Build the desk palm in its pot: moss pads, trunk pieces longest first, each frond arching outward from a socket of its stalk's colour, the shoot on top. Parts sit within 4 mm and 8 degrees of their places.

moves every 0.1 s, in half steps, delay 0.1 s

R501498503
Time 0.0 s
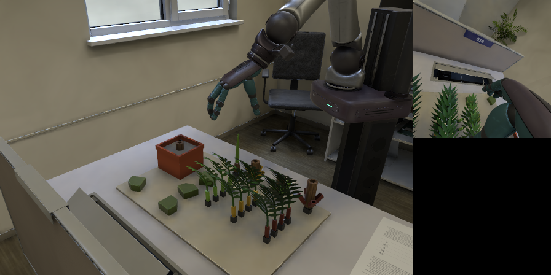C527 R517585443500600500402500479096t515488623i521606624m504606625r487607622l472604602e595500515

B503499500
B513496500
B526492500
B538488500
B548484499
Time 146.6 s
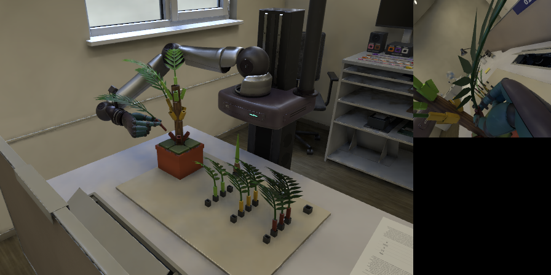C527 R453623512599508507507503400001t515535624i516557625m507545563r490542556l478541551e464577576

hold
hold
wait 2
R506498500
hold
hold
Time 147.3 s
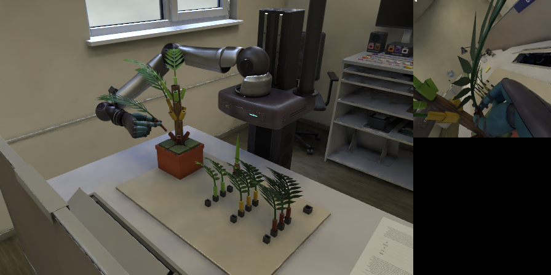C527 R453623512599509507507503400001t516535624i516557625m507545563r490542556l478541551e464576576

Rt503513496r500501499l500501500
R503498499
hold
hold
R504500499
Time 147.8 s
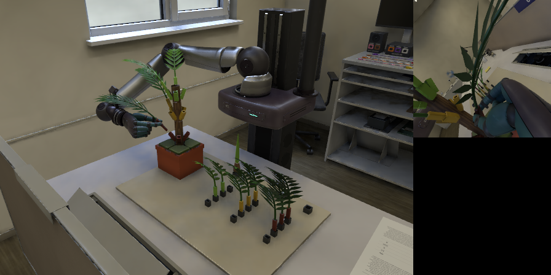C527 R454623512599509507507503400001t517535624i516557625m507545563r490543556l478542551e464576576

R508502501496502501500
R510506501494504500500
R511506504492506499500
R511506504494504500500
R512508502496502501500
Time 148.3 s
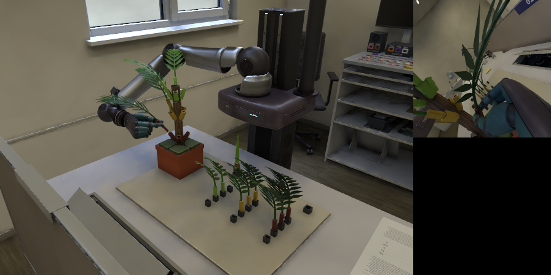C527 R455624513600509505505500400001t517535624i516557625m507545563r490543556l478542551e465578578

R513508500
R511510499
R510510501
R510510501t501512496
R510510501
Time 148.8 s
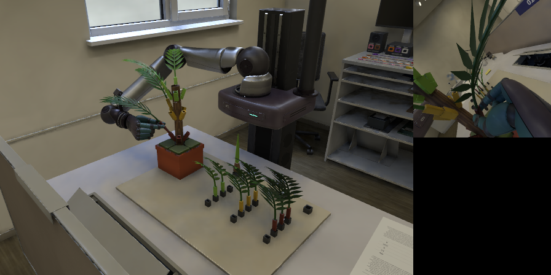C527 R457626513600509504504498400001t517535624i516557625m507545563r490543556l478542551e466579579

R510510501
R511510499
R511510499
R511508499
R510508501
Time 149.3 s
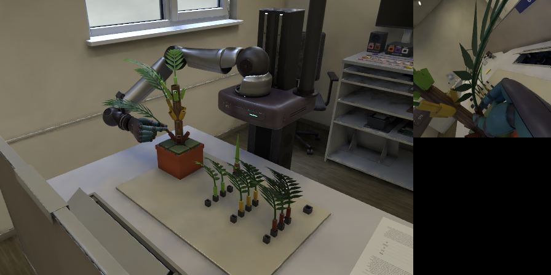C527 R458629513600509504504498400001t517535624i516557625m507545563r490543556l478542551e466580579

R510508501
Rt500512496
hold
hold
hold
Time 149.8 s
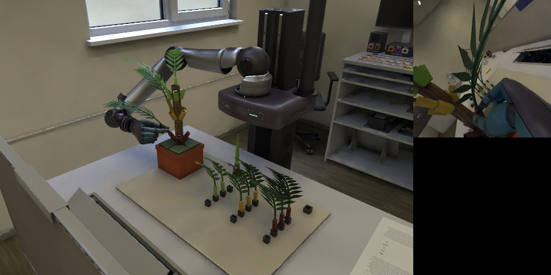C527 R459630513600509504504498400001t516535624i516557625m507545563r490543556l478542551e467580580

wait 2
Rt500507498i501493498
Rt500501500i500499500
Rt500498500i500502500
Rt500496500i500504500
Rt500494499i499507499m500500502r500499502l500499501
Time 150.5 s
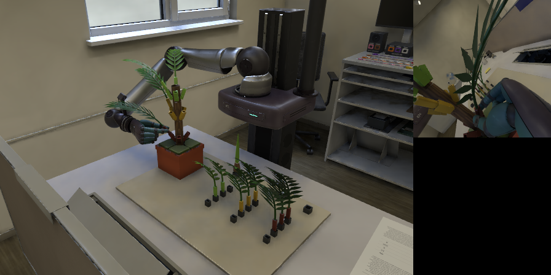C527 R459630513600509504504498400004t516533624i516559626m507545563r490543556l478542551e467580580

Rt500494500m500499505r500498504l501498503
Rt499497500m500497506l501498506
Ri500501500m500499506r500499506l500499504
R494498500r500499505
R477496499t500501500m499501504r500500504l500500502
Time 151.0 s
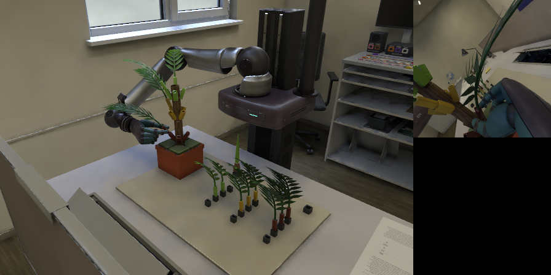C527 R459630513600509504504498400011t515528624i515565625m507543569r490541561l478540556e467580580

R463494499m499501503r500500502
R456494499500502500500m500500502r500500502
R461496504503506497500m500500502l500500502
R469498517510516495500
R473498533519528493500e521490534
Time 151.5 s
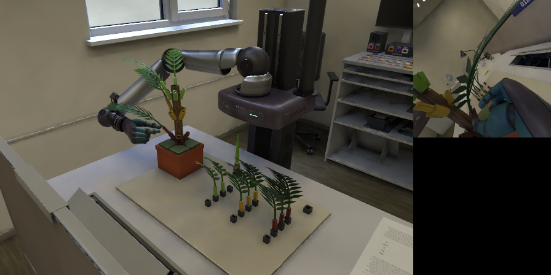C527 R451629513600507501501500400010t515529624i515565625m506543573r490540565l478540559e464582576

R469494551532540493500r500500501l501499501e538470558
R463488562542548493500
R456482566555550492500
R450474564564546495500
R446464556571536500500
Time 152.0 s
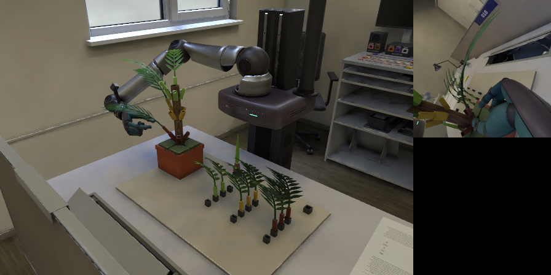C527 R442627524596507471471532410010t515529624i515565625m506543574r490540566l479539560e472570587

R445454547577526504500
R444448537578514506500
R443442526580508507500
R445440516582502507500
R448438511582498507500
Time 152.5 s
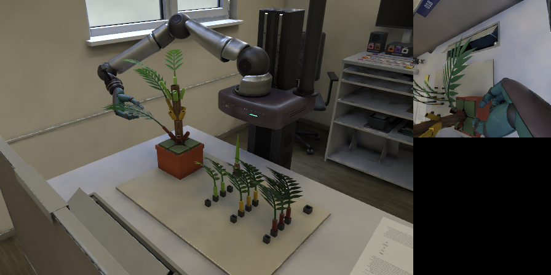C527 R430618532591528470459573445010t515529624i515565625m506543574r490540566l479539560e472544578

R453438504581496509500
R455438496581496509500e485430396
R459438489583498510500e487440395
R466440481583500510500
R473442472582500512500
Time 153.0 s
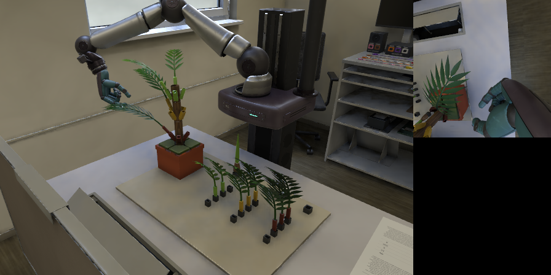C527 R420606532589545494454589496010t515529624i515565625m506543574r490540566l479539560e468529556

R478444464582498514500
R486444453581498515500
R493448443581498517500
R504450430581496517500
R514454418580494519500
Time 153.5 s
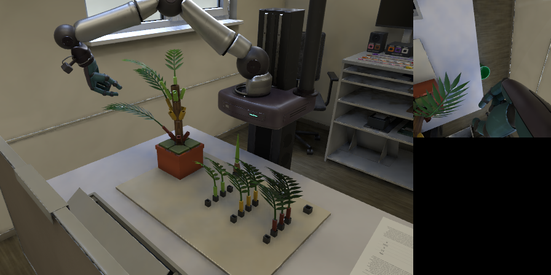C527 R416595524583550523445571544010t515529624i515565625m506543574r490540566l479539560e468522531

R522456406579492521500
R529460404575490522500
R532466405569492520500e527518364
R534470414561492520500e534522368
R533472422553494517500e546526363
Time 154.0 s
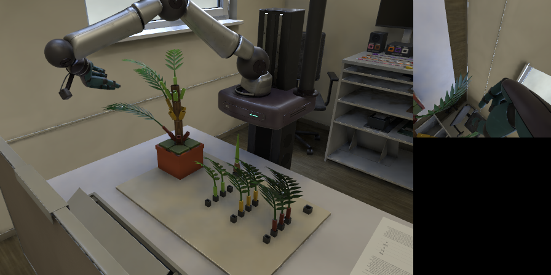C527 R421586505574541553434530569010t515529624i515565625m506543574r490540566l479539560e473524503

R531476434546494515500e552528370
R527480448536496513500e554530383
R521484461528498511500e546530408
R514488475518498508500e533526437
R509492486511500506500e521518461
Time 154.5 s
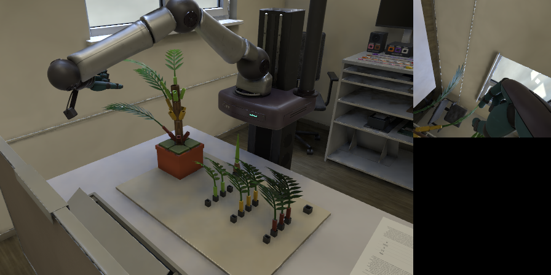C527 R425582495569533564430506572010t515529624i515565625m506543574r490540566l479539560e482528483

R506496496
R503496499502500501500
hold
hold
R501500503
hold
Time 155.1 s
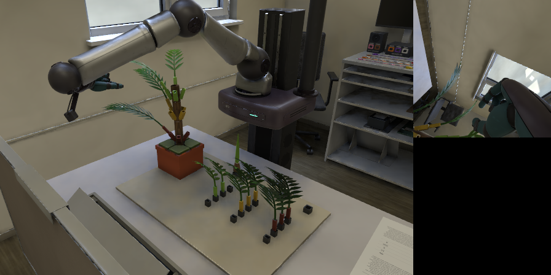C527 R426582493568532566430502572010t515529624i515565625m506543574r490540566l479539560e485530478

hold
R501500504
R500502506
hold
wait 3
B500504500
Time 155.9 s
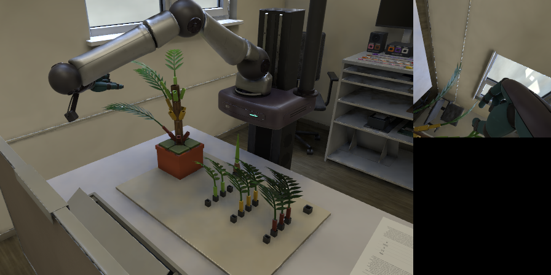C527 R426582494568532566430503572010t515529624i515565625m506543574r490540566l479539560e485530478

B500512500
B500523500
B501534500
B501544501
B502552501
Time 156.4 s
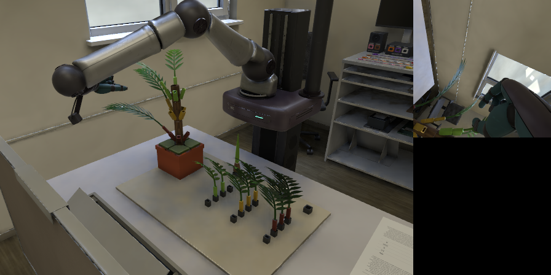C527 R433582486568532566430503572010t515529624i515565625m506543574r490540566l479539560e494530469

B502558501
B502563500
B501567501
B502569501
B502569501
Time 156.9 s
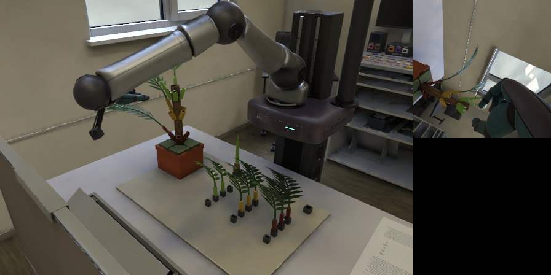C527 R456582462568532566430503571010t515529624i515565625m506543574r490540566l479539560e517530444

B502568501
B501565501
B502561501
B502555500
B501547500
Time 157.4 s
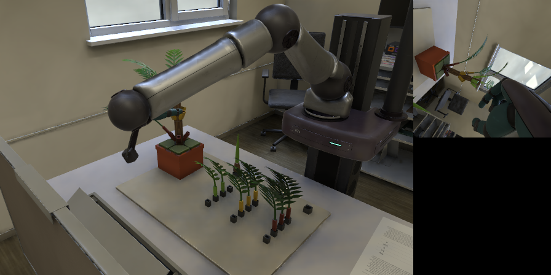C527 R481582436568532566430502571010t515529624i515565625m506543574r490540566l479539560e541530420

B501538501
B501528501
B501518500
B500508500
hold
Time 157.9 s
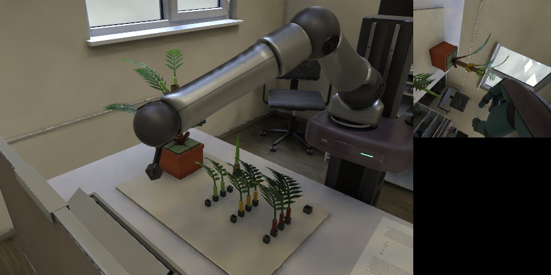C527 R492582425568532566430502571010t515529624i515565625m506543574r490540566l479539560e550530410

hold
hold
hold
R501506511507508504500e499522483
R502514521517514507500e503546463
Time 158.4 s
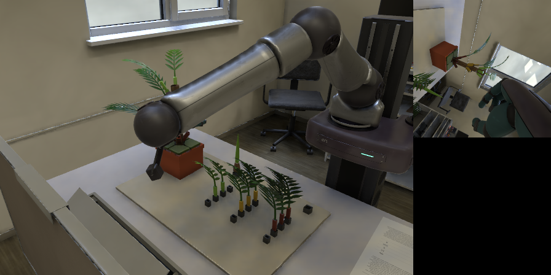C527 R492582425568532566430502571010t515529624i515565625m506543574r490540566l479539560e550531409

R502522528524520510500e506578441
R503526524528520511500e514602429
R505528518528518511500e517620428
R505528510526514510500e521632433
R508530502523508507500e523636442
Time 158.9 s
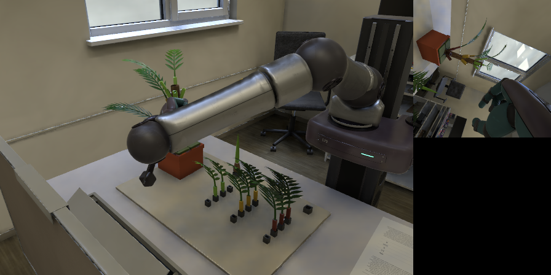C527 R492587429575526561440485579010t515529624i515565625m506543574r490540566l479539560e553551396

R509534492520502504500e523638453
R511548480516494501500e526612466
R512566468511488497500e529588476
R516590457501478496500
R520612452489472496500
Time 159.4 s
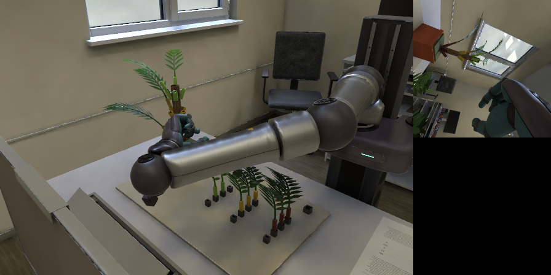C527 R494595426574520564441474576010t515529624i515565625m506543574r490540566l479539560e558571389

R524624457480470496500
R530626472476472496500
R540628494478480495500
R551628512480488496500
R560628534483498493500
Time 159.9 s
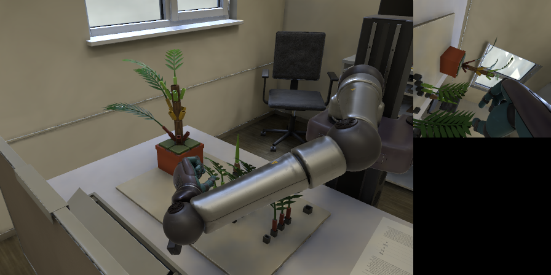C527 R500623419560526575425485565010t515529624i515565625m506543574r490540566l479539560e571579383

R566622550485504493500e539534489
R568614564485506493500
R564602569487508496500
R553580563487508496500
R539560555488506498500
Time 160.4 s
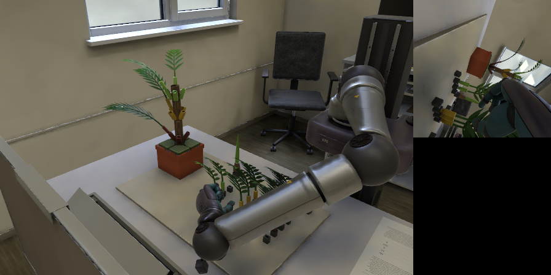C527 R513648430564530571427496568010t515529624i515565625m506543574r490540566l479539560e577585381

R526538538
R515522524494502500500
R508510513
R502504507
hold
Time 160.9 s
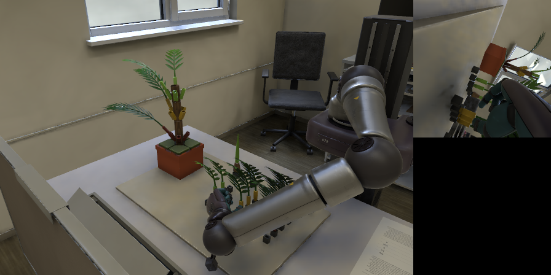C527 R518656436566533568428500570010t515529624i515565625m506543574r490540566l479539560e577585381

hold
hold
hold
R499498502
R497498501
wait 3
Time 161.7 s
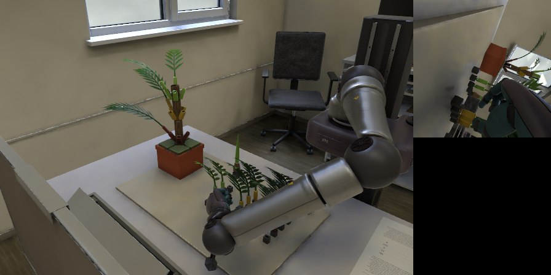C527 R518656436566533568428500570010t515529624i515565625m506543574r490540566l479539560e577585381

R512504516
R521510528500502500500
R529512534
R528514530
R520510521
hold
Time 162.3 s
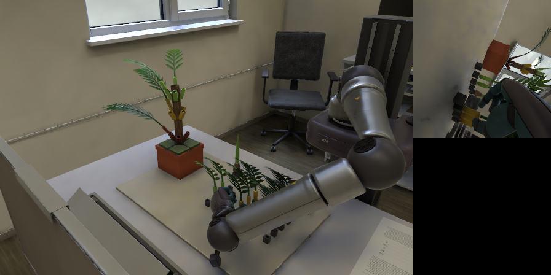C527 R522658441566533567429500570010t515529624i515565625m506543574r490540566l479539560e580585380

hold
Rt500504500i500496500
hold
R501498503t500504500i500496500
Rt500504500i500496500
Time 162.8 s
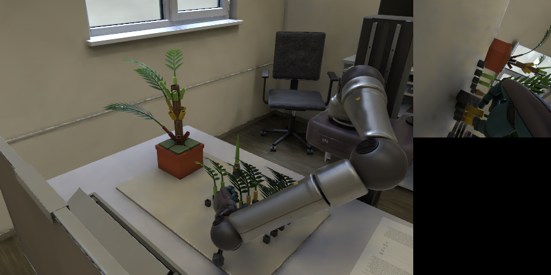C527 R523658442566533567429500570007t515531624i516562625m506543574r490540566l479539560e580586380

Ri500496500
Rt500504500i501496500
Rt499500500i500499500
Rt500504498i501495498r500500499l500500499
Rt501509497i501491497m500500497r500500497l500500497
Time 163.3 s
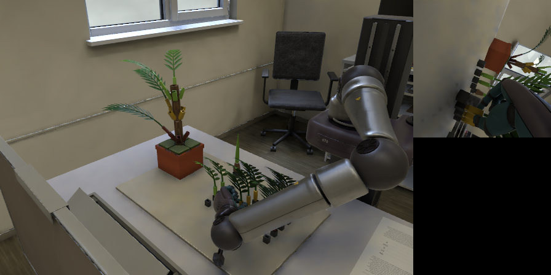C527 R523658442566533567429500570002t515534625i516559626m506543574r490540566l479539560e580585380

Rt501512496i502489496l501500497
Rm500500497r500500497
Rm500500497r500500497l501501497
R499500502m500500497
Rm500500497r500500497
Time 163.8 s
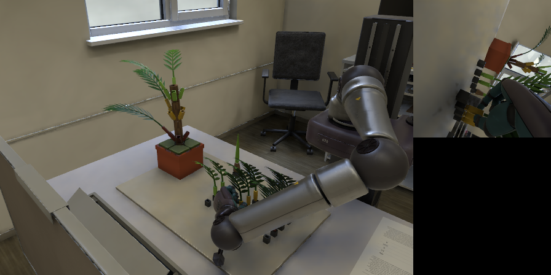C527 R523658442566533567429500570000t515535624i516558625m506544570r491540562l479539556e580585380

Rm500500497r499500497l500500498
hold
Rm500500497r500501497l500500498
R499492502501500498500
R498478499503500497500t502511497m500500497r500501498l500501498
R494464498506500494500
